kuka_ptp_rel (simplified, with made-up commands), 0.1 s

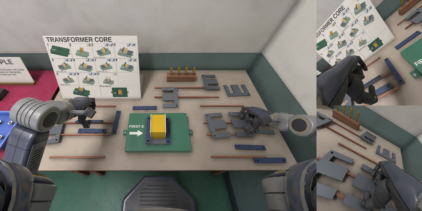R joints 100 85 -116 102 90 -28 3, 398 -399 23, 0 21 -98, 100 -2 0, 27, tips 16 17 106, 16 77 107, 6 43 74, -10 40 66, -22 39 60. L joints 89 41 -80 133 38 -92 21, 381 269 113, 0 0 -100, -100 0 0, 28, tips 16 -17 106, 16 -77 107, 7 -44 74, -10 -40 66, -22 -39 60. Torso joints 520. Base. Head 0 55. Camera 104 -1 590, 57 0 -82, 0 -100 0

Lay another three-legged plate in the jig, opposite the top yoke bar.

R: PTP_REL {A1 -0.10, A2 -0.52, A3 -0.37, A4 -0.31, A5 -0.52, A6 0.29, A7 0.04}
L: GRIP(28.2)
